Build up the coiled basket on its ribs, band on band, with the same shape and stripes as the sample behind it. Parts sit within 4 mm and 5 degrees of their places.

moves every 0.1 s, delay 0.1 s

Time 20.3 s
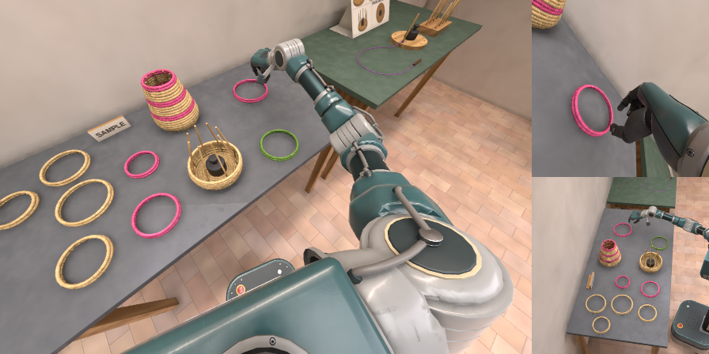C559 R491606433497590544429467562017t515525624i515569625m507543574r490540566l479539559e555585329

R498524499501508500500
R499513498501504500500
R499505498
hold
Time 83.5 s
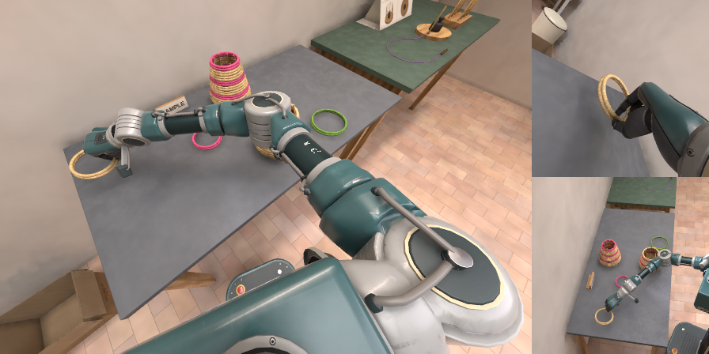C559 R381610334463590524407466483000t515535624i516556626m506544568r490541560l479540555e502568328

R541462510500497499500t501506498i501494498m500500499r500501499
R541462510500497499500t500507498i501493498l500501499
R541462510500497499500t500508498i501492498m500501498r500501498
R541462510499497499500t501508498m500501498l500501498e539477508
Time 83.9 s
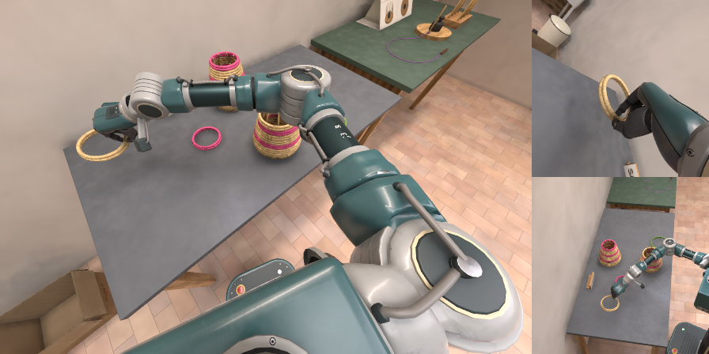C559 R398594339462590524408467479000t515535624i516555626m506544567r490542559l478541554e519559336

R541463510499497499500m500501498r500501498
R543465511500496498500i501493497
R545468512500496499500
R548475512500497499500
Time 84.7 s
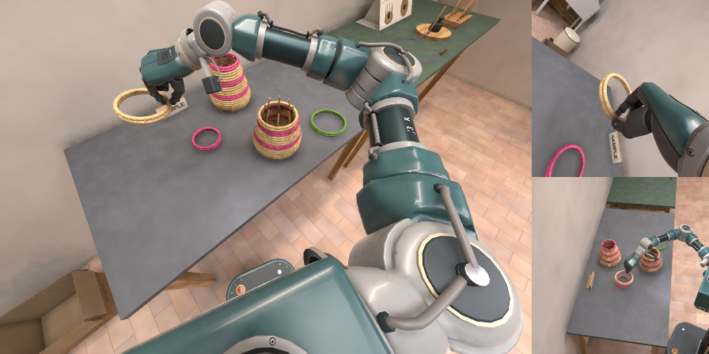C559 R438572351462590521410469471000t515535624i516555625m506545565r490543557l478541552e554551336

R554498514499497498500
R554500514500497499500e537507485
R554501514500497499500e537504483
R553501514500497499500
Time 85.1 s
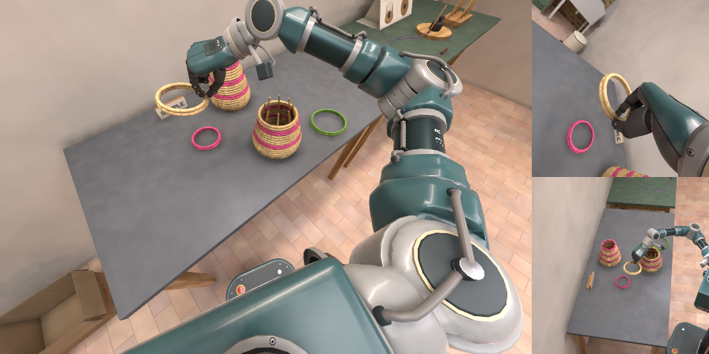C559 R461571357462591519411470467000t515535624i516555625m506545565r490543557l478541552e572553331

R551502514500497499500
R549504513499497499500
R548504512499497499500
R546504512500498499500e521500484
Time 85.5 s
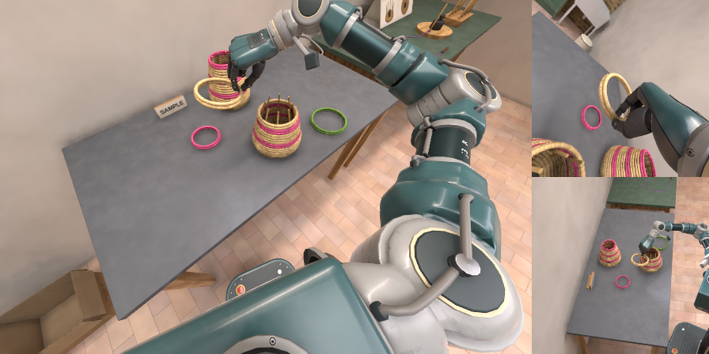C559 R483571364462591517412470463000t515535624i516555625m506545565r490543557l478541552e585555323

R545504511500498499500e519497485
R544505511500498498500t501507498i501495499m500500499
R543505511500498498500t501505499i500497500m500499500r500499501
R543505511500498499500i500497499m500499502r500499502l501499501
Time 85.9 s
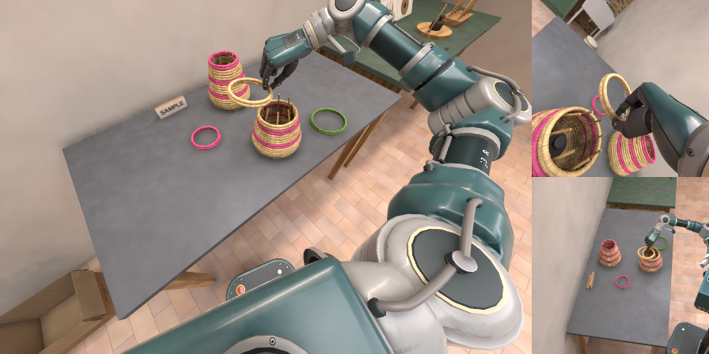C559 R502573370463591517413472460000t515535624i516555626m506545565r490543557l478541552e593555317

R542505510500498499500l501499502
R534504508m500500502
R524503505500499499500
R512501502
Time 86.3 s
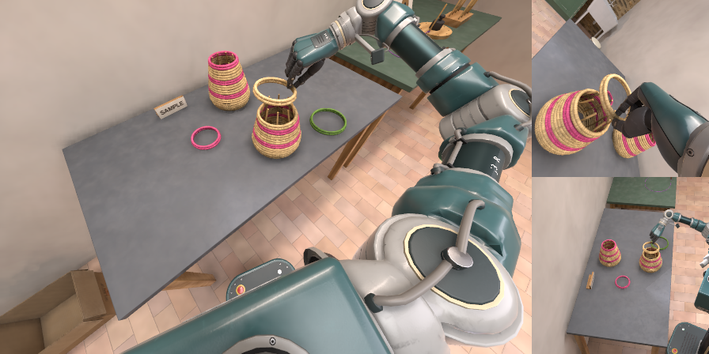C559 R518576374463591516414472458000t515535624i516556626m506544567r490542559l479540554e597556313

hold
hold
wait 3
R498499498
hold
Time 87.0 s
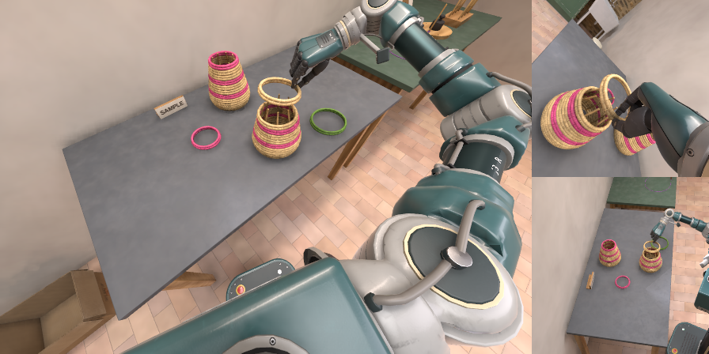C559 R520576375463592516414473458000t515535624i516556626m506544567r490542559l479540554e597556312

hold
R499499499
hold
hold
R499502498502500497500
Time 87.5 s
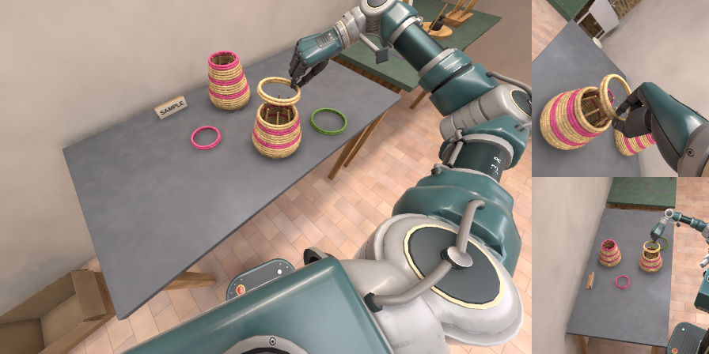C559 R520576375463592516414473458000t515535624i516556626m506544567r490542559l479540554e597556313

R498505498503501494500
R497507498504501492500
R497510498504501491500
R497518498503501493500e501498499
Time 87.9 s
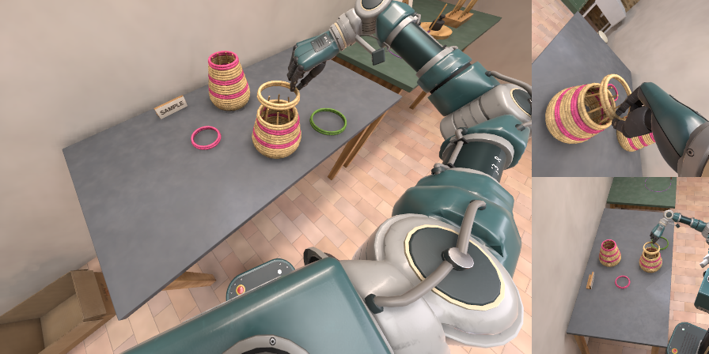C559 R519578375472594520411482458000t515535624i516556626m506544567r490542559l479540554e597555313

R498524498502500497500
R500522498
R501516499t500504499i500497499m500500501r500500501
R499509499t500502500i500499500m500500501r500500501
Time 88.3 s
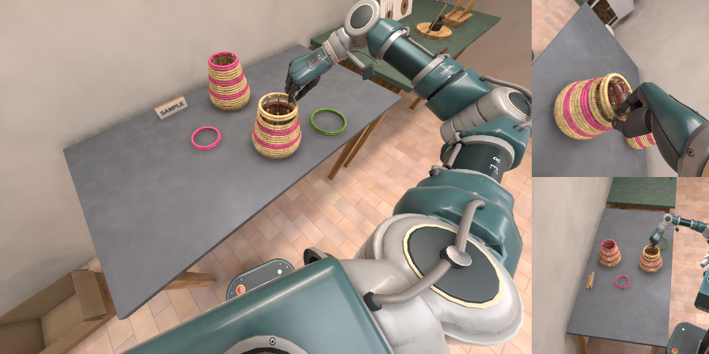C559 R519588375476594523410487458000t515535624i516555626m506544567r490542560l479540554e598556312

R499503499t500499500i500501500m500500499r500500499
Ri500502500m500500499r500500499
R501500499t500498500i500502500
Rt500498500i499503500
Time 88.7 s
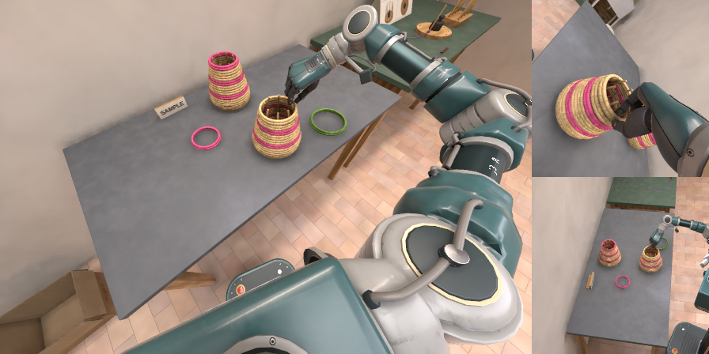C559 R519590375476594523410487458002t515534625i516557626m506544567r490542559l479540554e598557312

Rt500495500i499508500m500500501r500500501l500500501
Rt500496500i499506500m500500502r500499503l500500502
Rt500498500i499506500r500498503l500500503
R499498499i500502500m500500502r500498503
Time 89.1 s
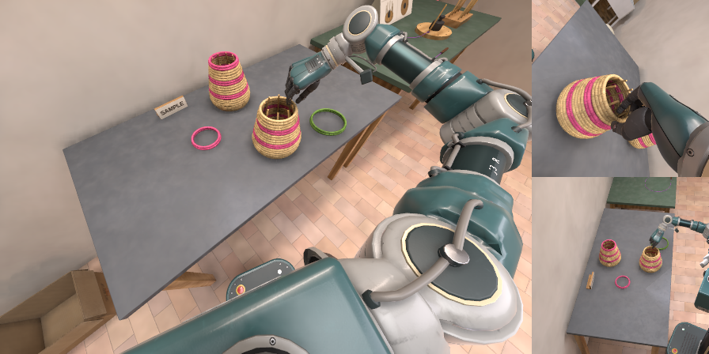C559 R519590375476594523410487458010t515529625i515563626m507544568r490541561l479540556e598557312

R500492499i500500499m500500502r500499503l500500502
R503485500i500499500m500500502l500500502
R512481504m500500502
R518479508500501500500m500500502r500501501
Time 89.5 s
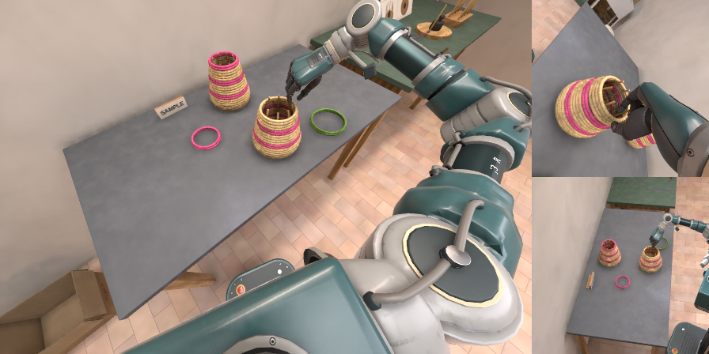C559 R521586376476594522410487457010t515530625i515565626m507544571r490540565l478540558e598556312

R506477507500505501500m500500502l500499501
R485476502500510502500t500498500i500502500
R465478496500513502500t500495500i500505500m500500502
R453482492500515503500
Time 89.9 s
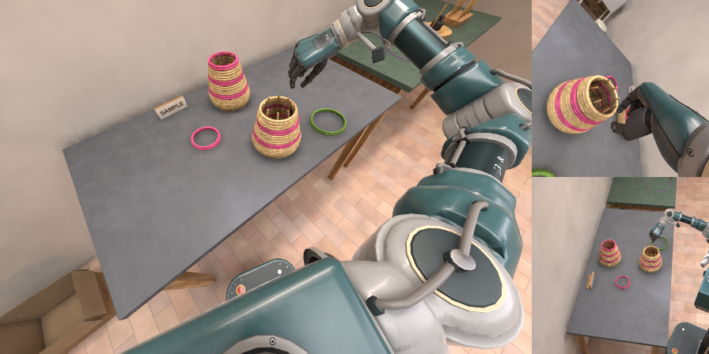C559 R520577378476594524407485467011t515529625i515565626m507544573r491540565l478539560e597555312

R448486490501515504500e494495507
R447489490501515504500
R447491490500515504500
R447495489500515504500
